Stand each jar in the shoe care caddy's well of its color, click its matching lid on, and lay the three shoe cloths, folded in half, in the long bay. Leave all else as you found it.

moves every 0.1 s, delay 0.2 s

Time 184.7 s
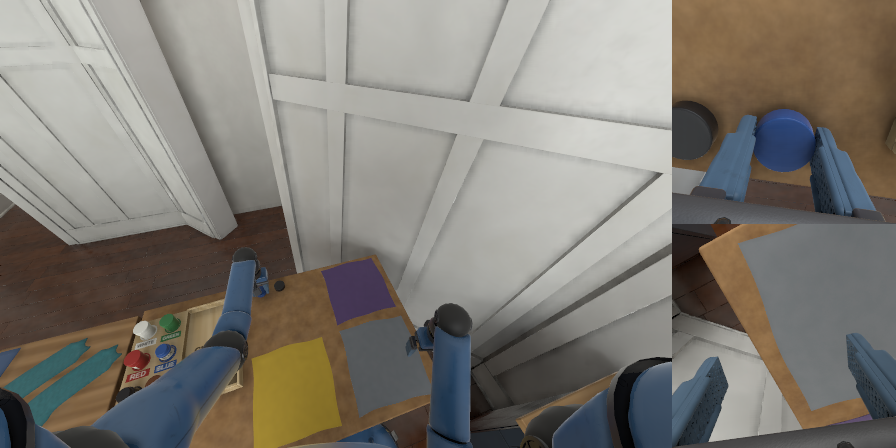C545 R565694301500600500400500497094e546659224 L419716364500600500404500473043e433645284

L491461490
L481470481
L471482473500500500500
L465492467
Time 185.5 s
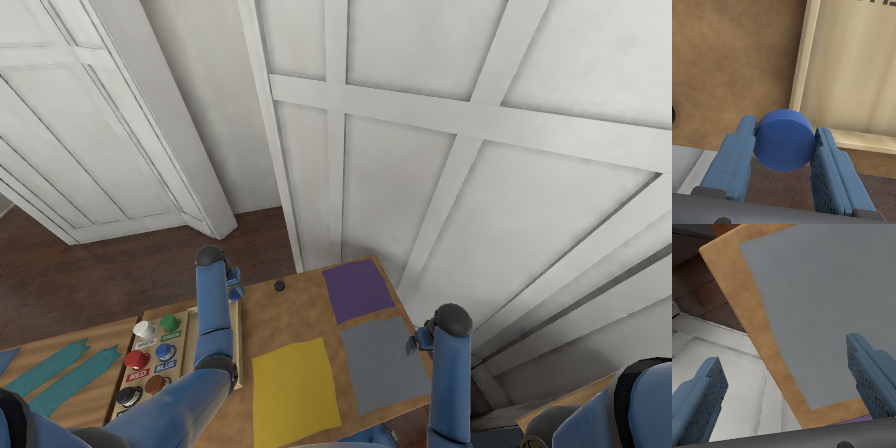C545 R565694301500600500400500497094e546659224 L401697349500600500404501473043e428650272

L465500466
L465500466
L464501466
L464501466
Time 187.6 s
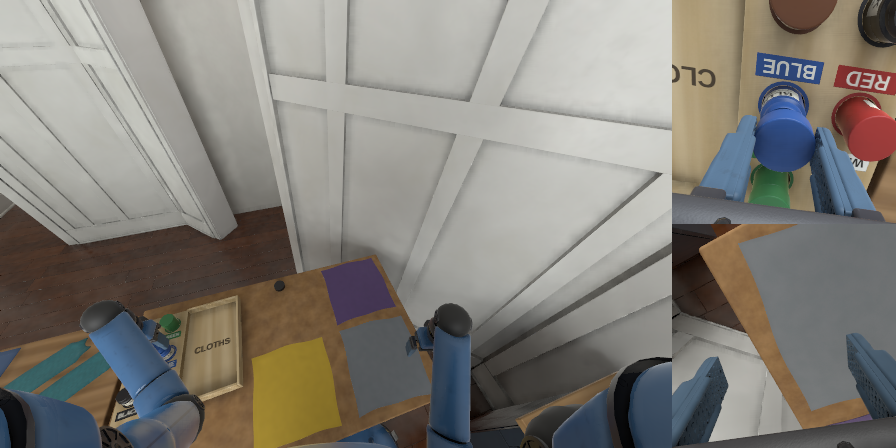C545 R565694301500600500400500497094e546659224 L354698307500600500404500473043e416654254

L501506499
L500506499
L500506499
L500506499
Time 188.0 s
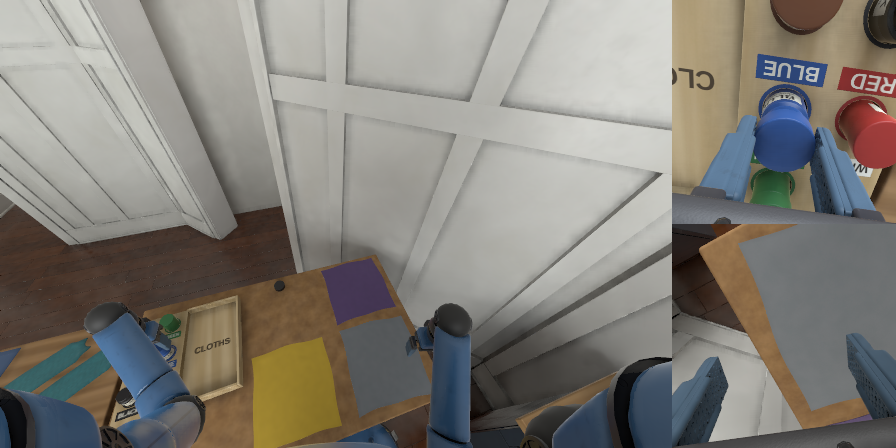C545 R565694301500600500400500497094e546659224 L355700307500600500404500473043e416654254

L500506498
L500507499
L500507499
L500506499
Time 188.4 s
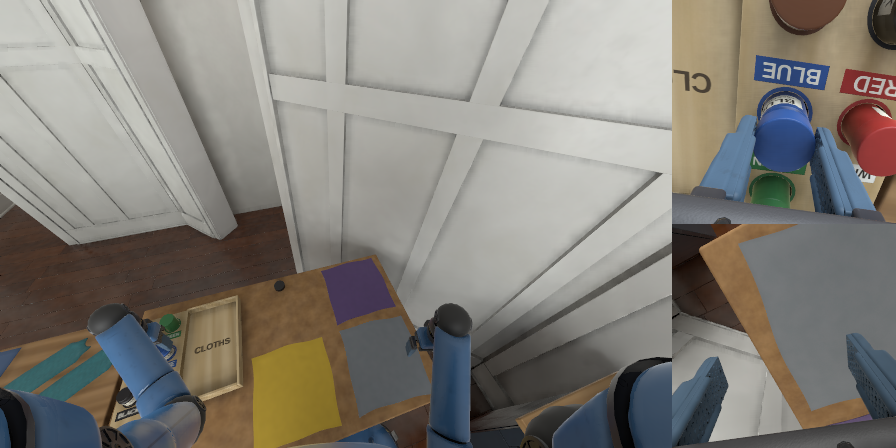C545 R565694301500600500400500497094e546659224 L355703307500600500404500473043e416654254

L500500499
hold
hold
R500500499
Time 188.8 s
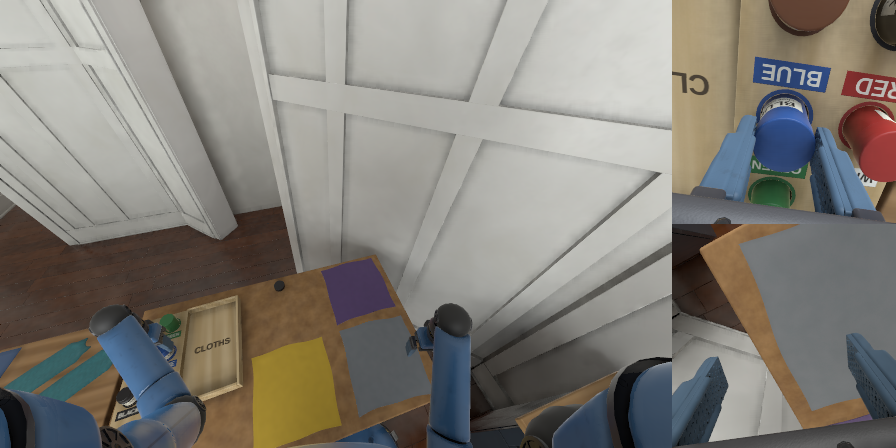C545 R565694301500600500400500497094e546659224 L354704307500600500404500473043e416654254

hold
hold
L500501499
L500503499
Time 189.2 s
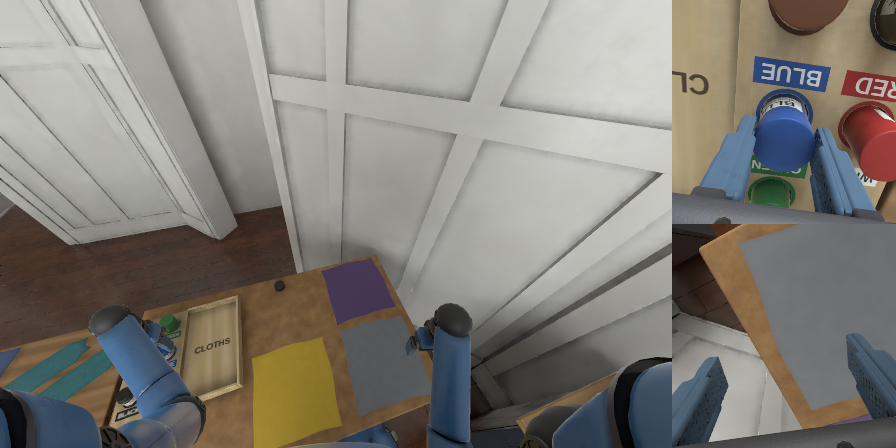C545 R565694301500600500400500497094e546659224 L355704307500600500404500473043e416654254

L500505499
L500506499
L500508499
L500510499
L500512499
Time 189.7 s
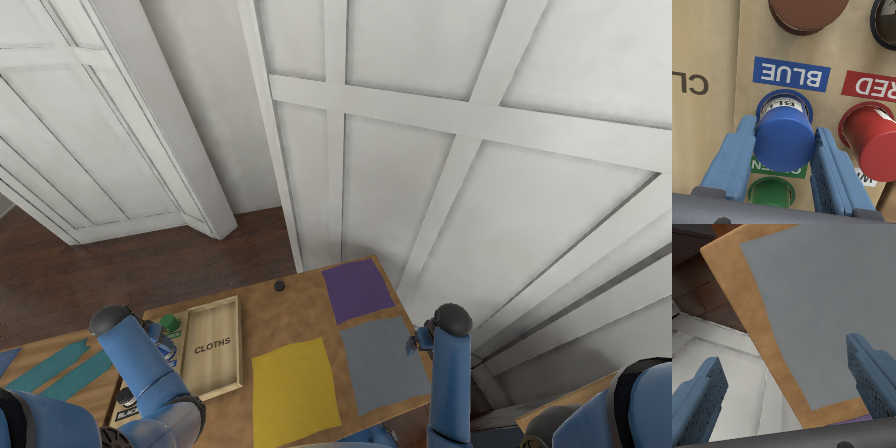C545 R565694301500600500400500497094e546659225 L354704307500600500404500473043e416654254

L500514499
L500515500
hold
hold
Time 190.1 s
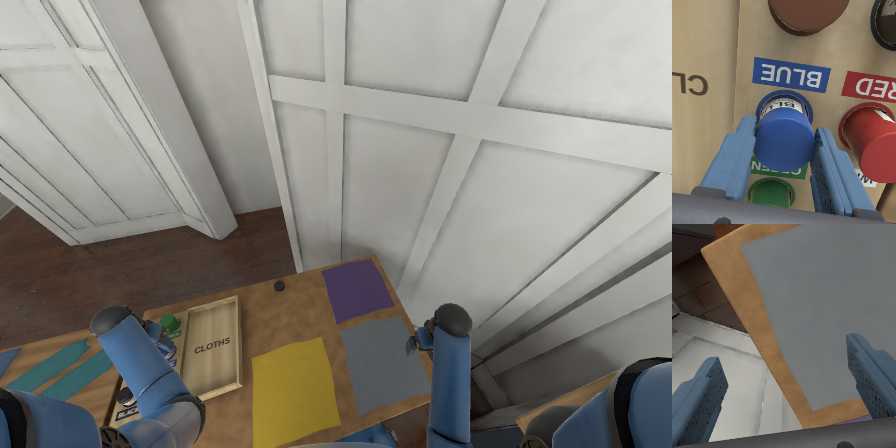C545 R564694302500600500400500497094e545659225 L353704308500600500404500473043e415654255

L500514499
L500510499
L500505499
L500501500
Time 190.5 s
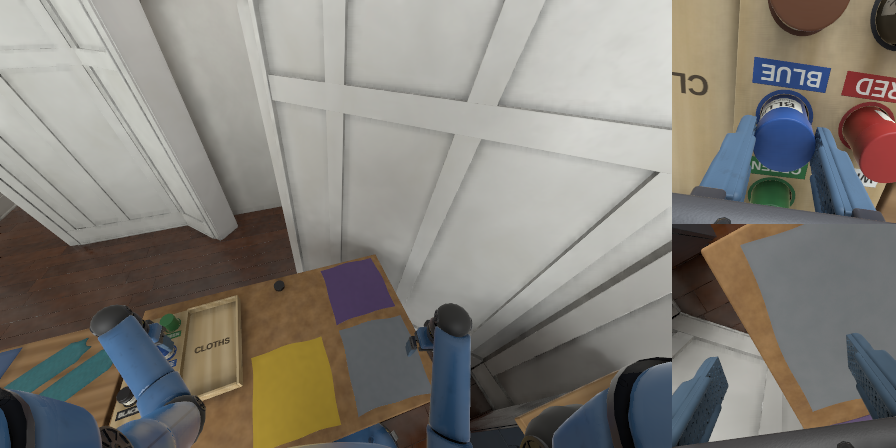C545 R564694302500600500400500497094e545659225 L353704308500600500404500473043e415654255

L500497500
L500495499
L500495499
hold
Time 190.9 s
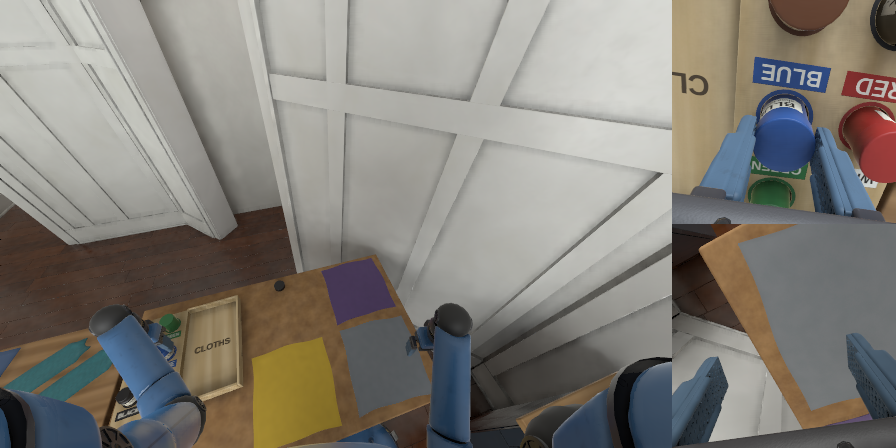C545 R565694301500600500400500497094e546659224 L355704307500600499404500473043e417654254

hold
L500500500
hold
hold
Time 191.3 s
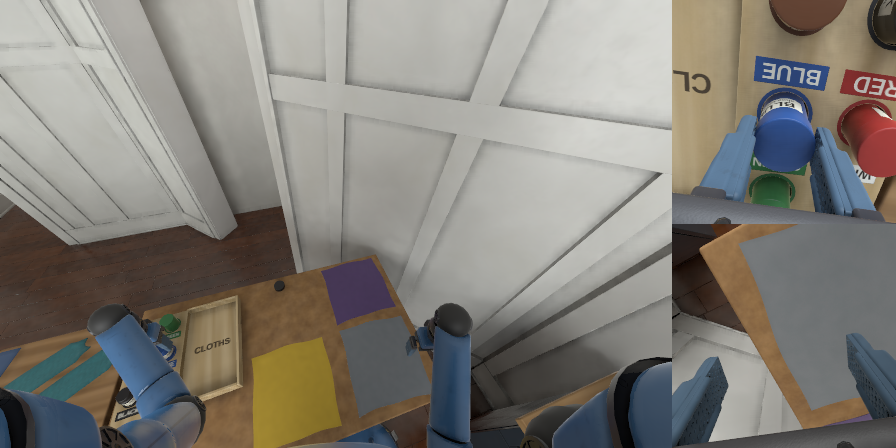C545 R565694301500600500400500497094e546659224 L354703307500600500404500473043e416654254

L500502499
L500504499
L500505499
L500504499501500500515
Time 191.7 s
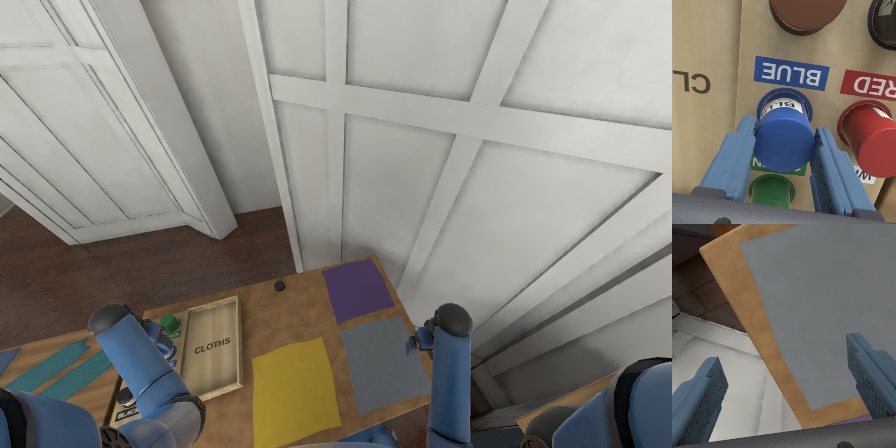C545 R565694301500600500400500497094e546659224 L355703307500600500404500473043e416654254

L500503499
hold
hold
hold
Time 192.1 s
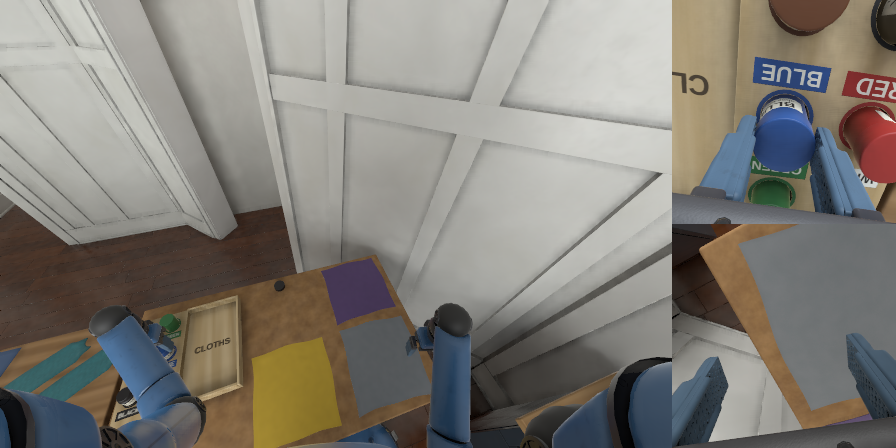C545 R565694301500600500400500497094e546659224 L355704307500600500404500473043e416654254

hold
hold
hold
L501494499
L502487500
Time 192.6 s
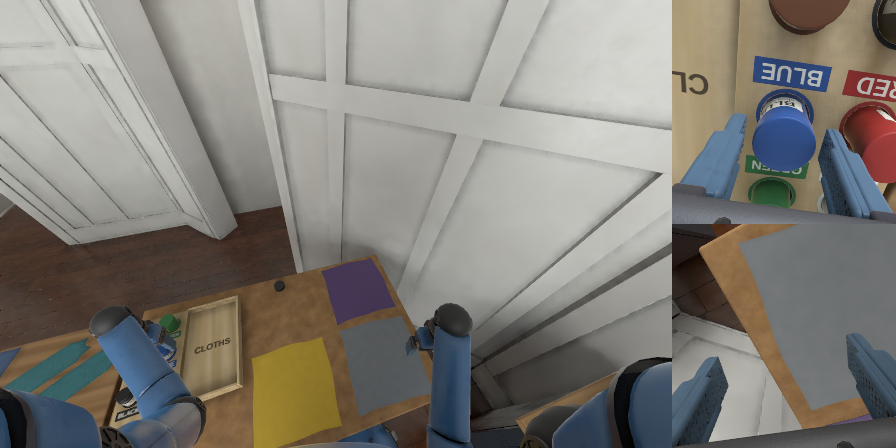C545 R565694301500600500400500497094e546659224 L355704307500600500404500473058e417654254

L508484505
L515486511500500500504
L525491519
L532496524
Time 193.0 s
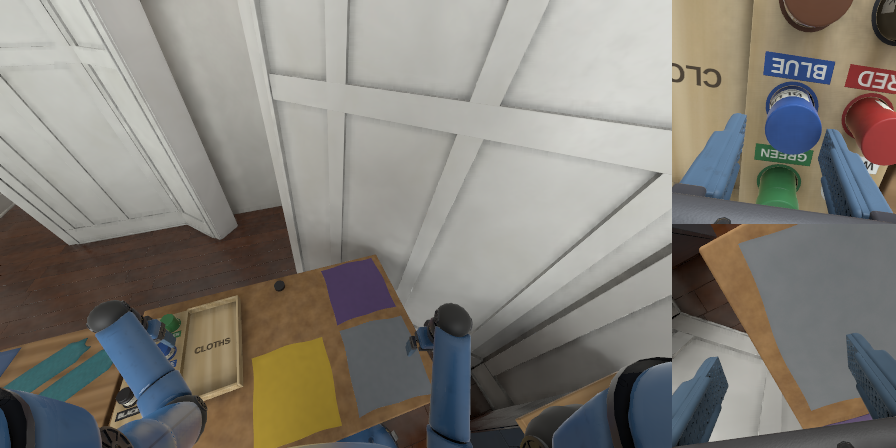C545 R565694301500600500400500497094e546659224 L357699309500600501404500473058e417654254

L536500528
L539501530500500500500
L540501531
L539500531
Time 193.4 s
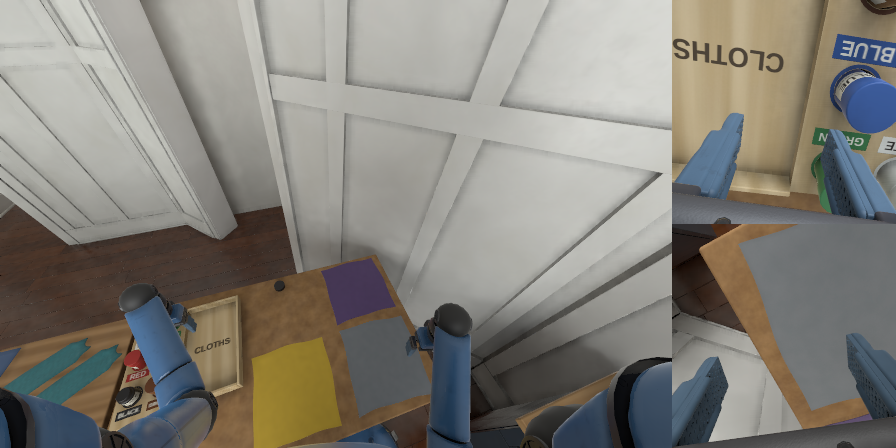C545 R565694301500600500400500497094e546659224 L371697320500600500404500473062e421655257

L539500531
L539500531
L540501531
L540500531
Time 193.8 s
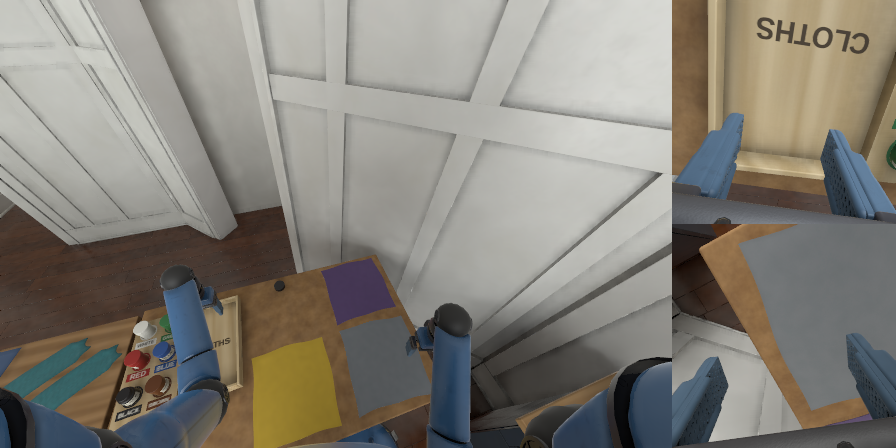C545 R565694301500600500400500497094e546659224 L387697333499600500404499473062e426654261

L539500531
L539500530
L539500530
L539500531
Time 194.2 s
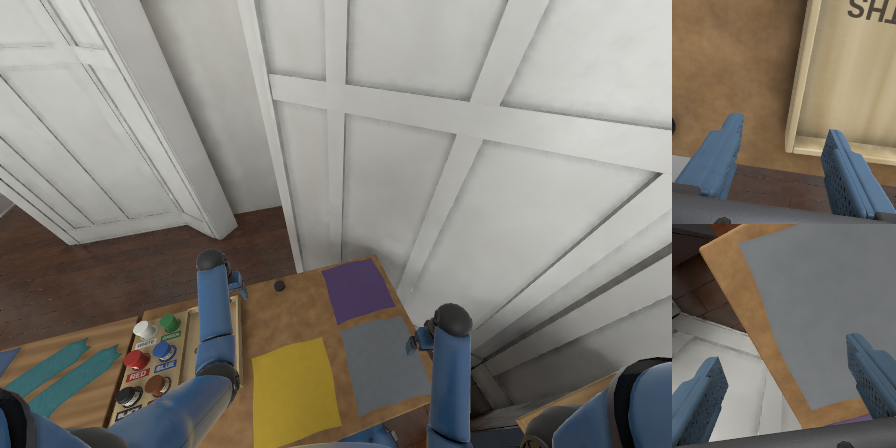C545 R565694301500600500400500497094e546659224 L406697349499600500404499473062e430652269

L540500531
L539501530
L537507528
L533516525
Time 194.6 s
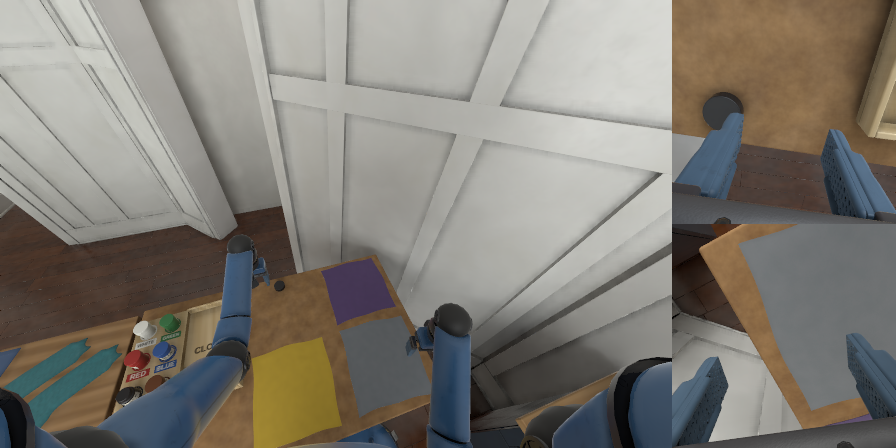C545 R565694301500600500400500497094e546659224 L424697363499600500404499473062e434647279

L521528515
L509537505
L501536498
L499530496
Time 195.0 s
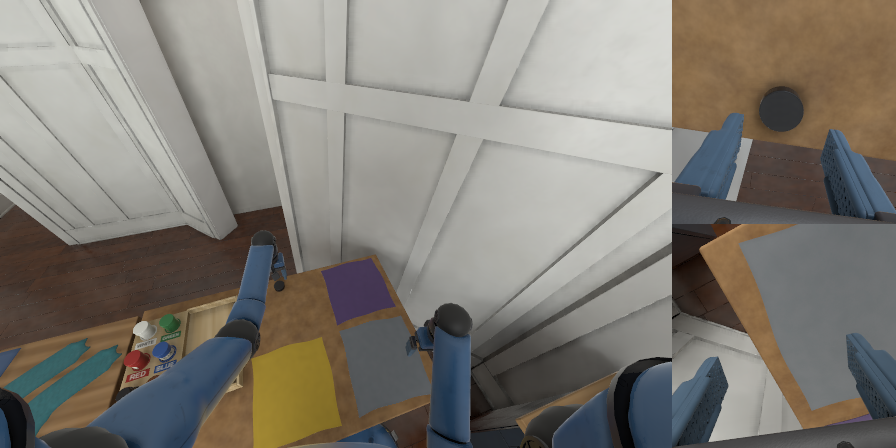C545 R565694301500600500400500497094e546659224 L436704372499600500404499473062e439641289

L499523496
L500515497500500500500
L500507497
hold
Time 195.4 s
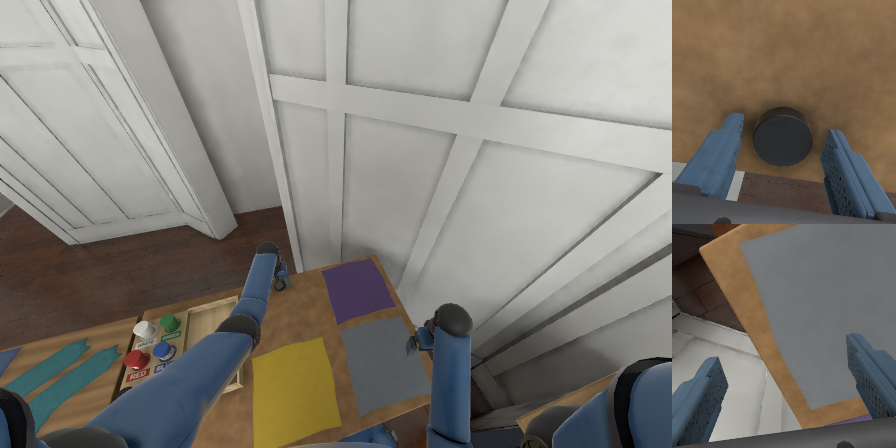C545 R565694301500600500400500497094e546659224 L436719372500600500404500473062e439639291

hold
hold
L500498497500500500460
L500499497500500500460
L500499497500500500460
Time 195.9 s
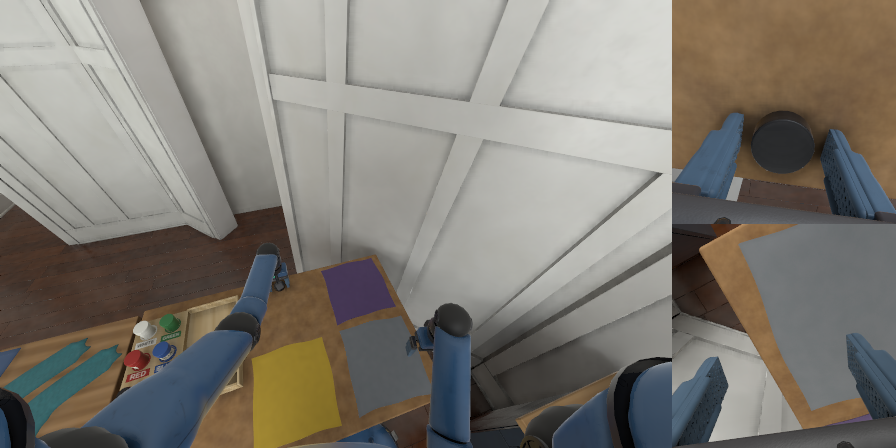C545 R565694301500600500400500497094e546659224 L436721372500600500404500473062e439639292

hold
L500498497500500500460
L500498496501500500490
L500499496501500500490
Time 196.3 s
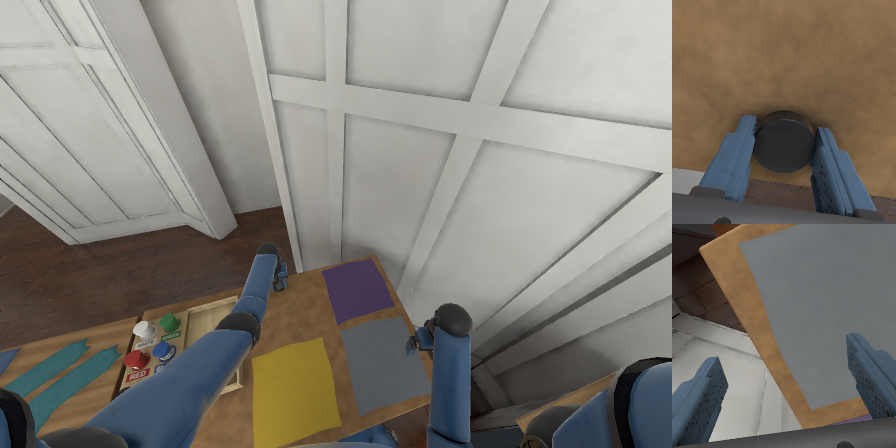C545 R565694301500600500400500497094e546659224 L436721372500600500404500473044e439638292

L500499497500500500490
hold
hold
hold
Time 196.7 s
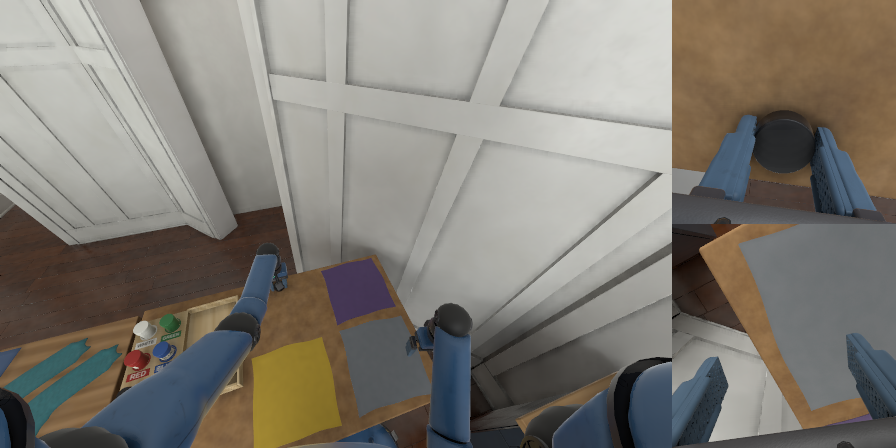C545 R565694301500600500400500497094e546659224 L436720372500600500404500473044e439639292

hold
hold
L500494497
L501487497
L501481497
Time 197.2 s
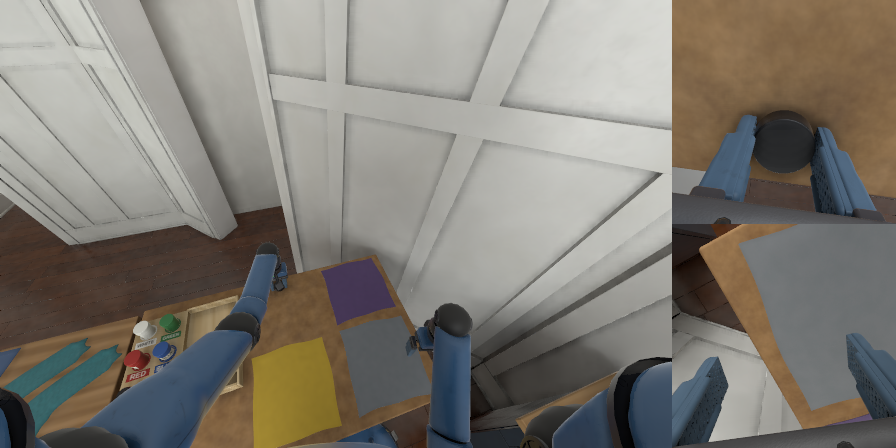C545 R565694301500600500400500497094e546659224 L436720372500600500404500473044e439639292

L500476498
L499470498
L497466496
L490467488
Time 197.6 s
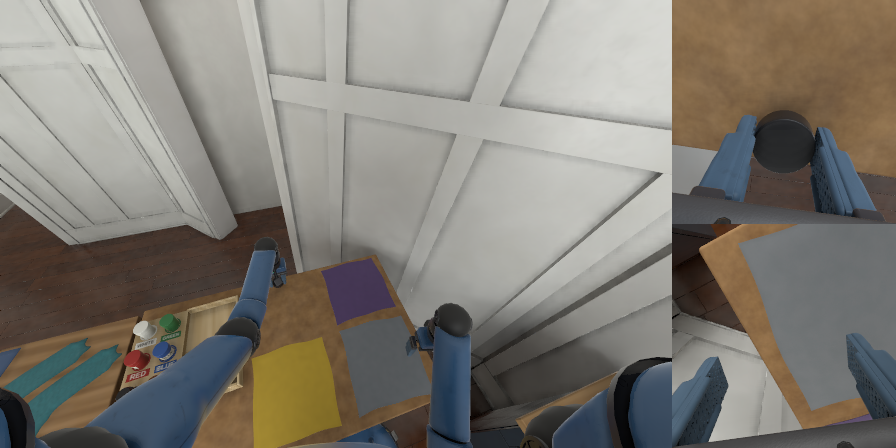C545 R565694301500600500400500497094e546659224 L436711372500600500404500473044e439641290

L481471479
L473483470
L467494464
L465500462
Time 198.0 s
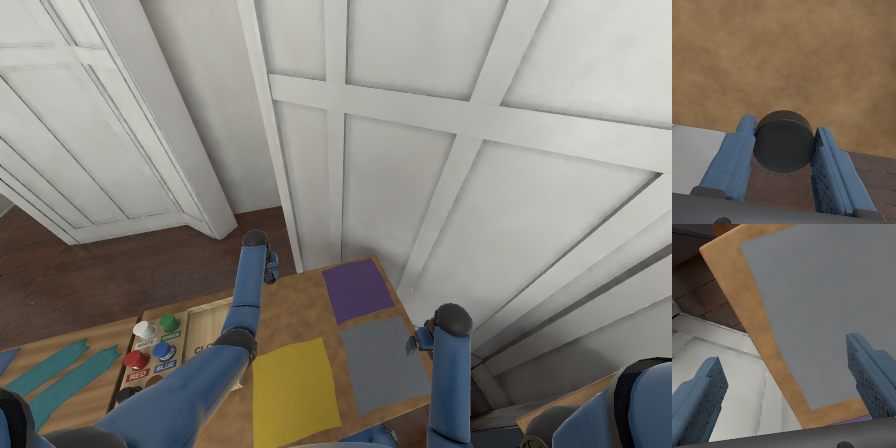C545 R565694301500600500400500497094e546659224 L430697366500600501404500473044e438644285

L465501463
L466501463
L466501463
L466501463
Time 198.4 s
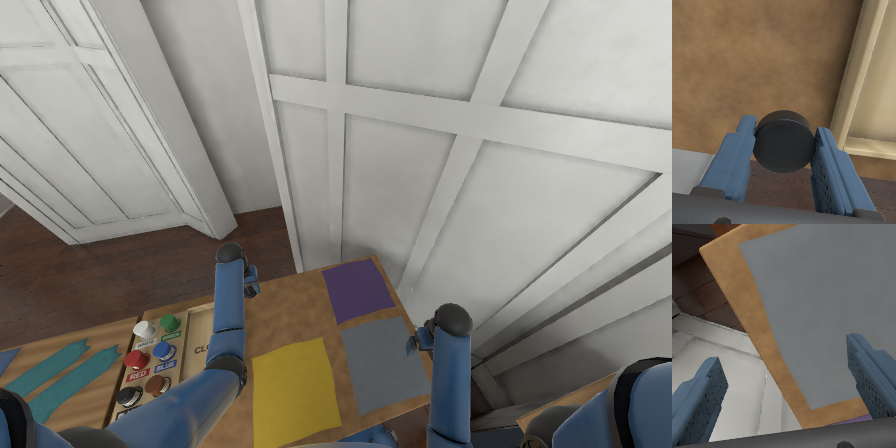C545 R565694301500600500400500497094e546659224 L415697351500600500404500473044e433651272

L466501463
L466501463
L466501463
L466501463
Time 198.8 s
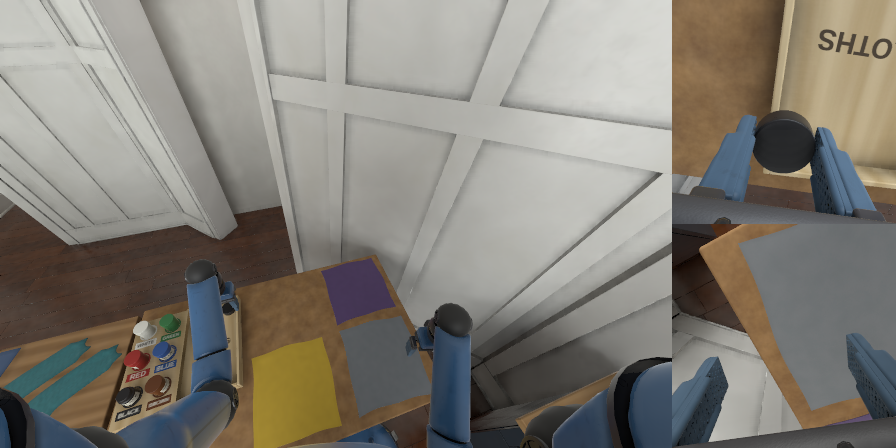C545 R565694301500600500400500497094e546659224 L402697337500600500404500473044e431655261

L465501463
L466501464
L466501464
L466501463
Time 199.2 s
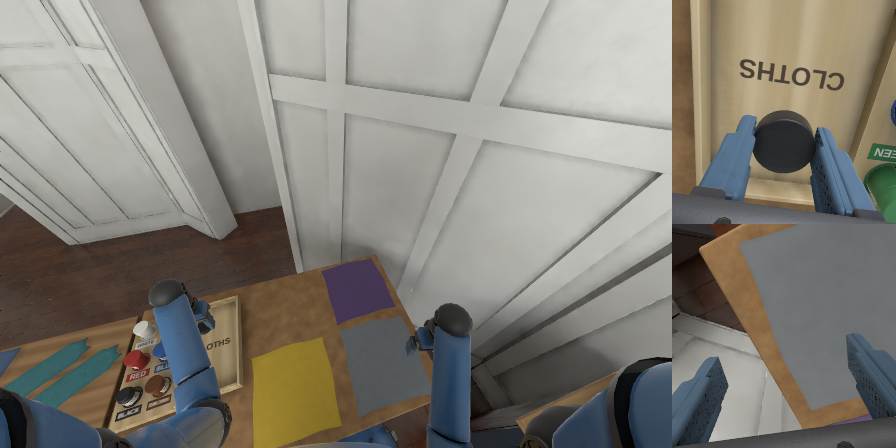C545 R565694301500600500400500497094e546659224 L386697321500600500404500473044e429657253

L466501463500500500500
L466501463
L466501463
L466501464
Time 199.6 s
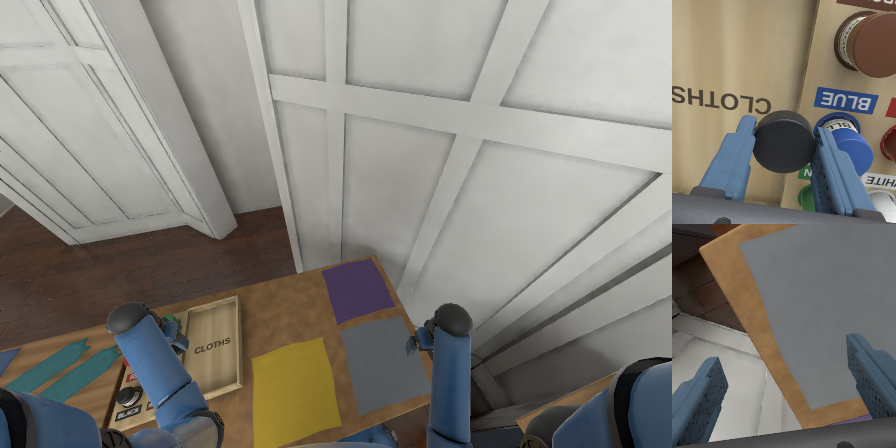C545 R565694301500600500400500497094e546659224 L369697304500600501404501473044e427658248

L467501466
L471500469
L474500472
L478501476
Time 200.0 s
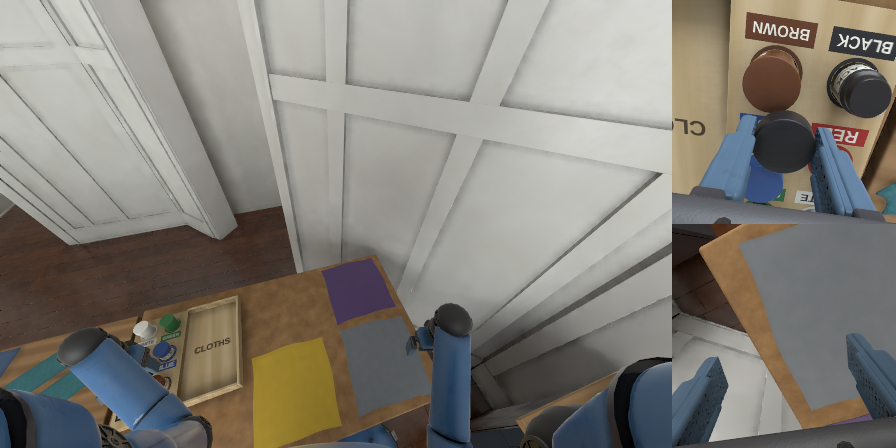C545 R565694301500600500400500497094e546659224 L355697289500600500404501473044e422657246

L482501480
L487500485
L491501489
L495501494
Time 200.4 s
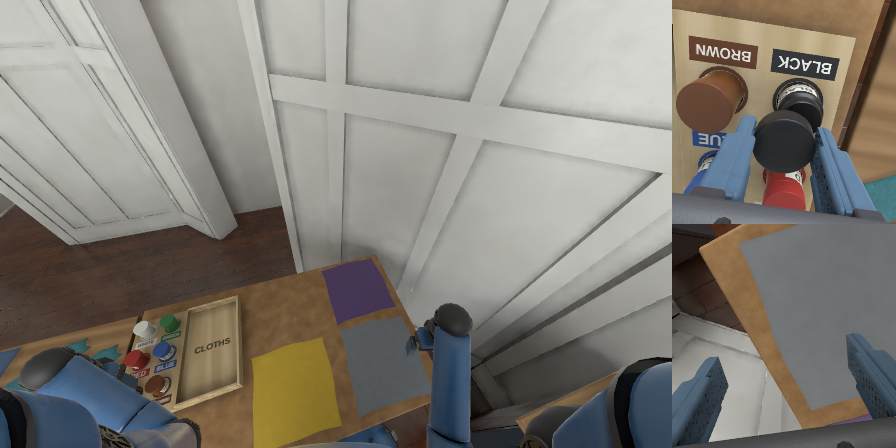C545 R565694301500600500400500497094e546659224 L345697279500600500404500473044e417656245

L498500497
hold
hold
hold
L500502499
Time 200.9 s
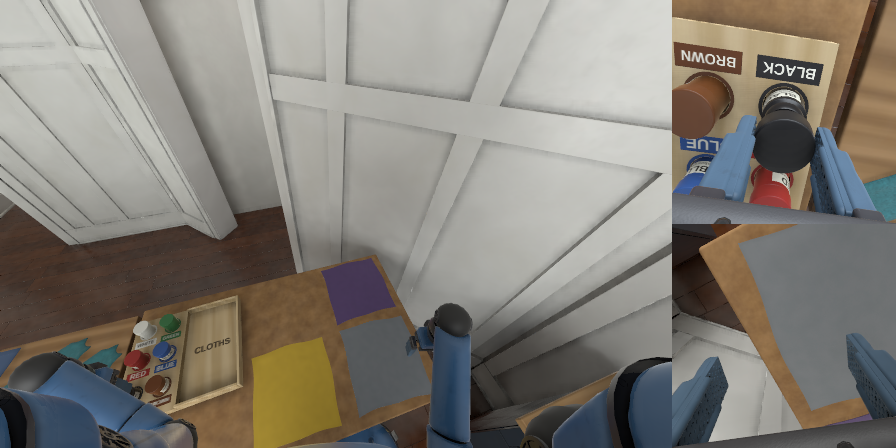C545 R565694301500600500400500497094e546659224 L343697277500600500404500473044e416656244

L500504499
L500506499
L501506499
L500506499
L500506499
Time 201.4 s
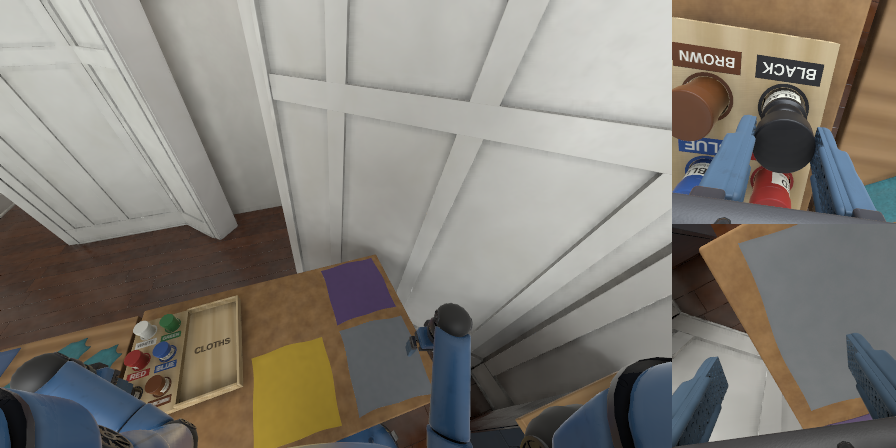C545 R565694301500600500400500497094e546659224 L343699277500600500404500473044e416656244

L500506499
L500506499
L500506499
L500507499
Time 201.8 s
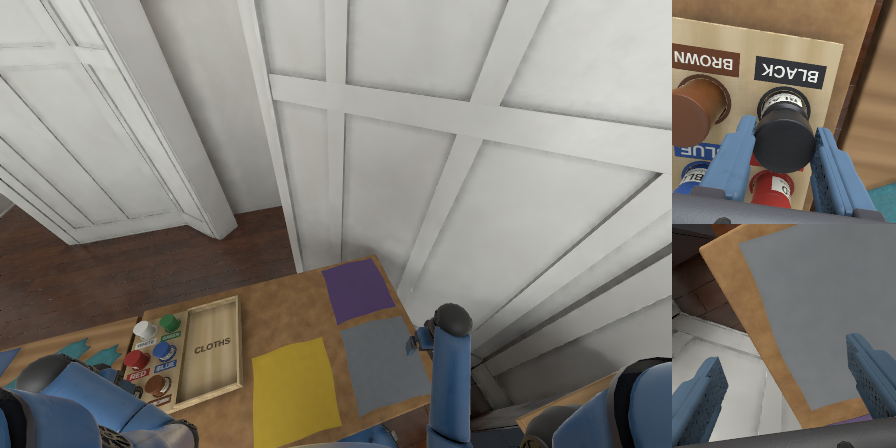C545 R565694301500600500400500497094e546659224 L343701277500600500404500473044e416656244

L500507499
L501506499
L501506499
L500506499
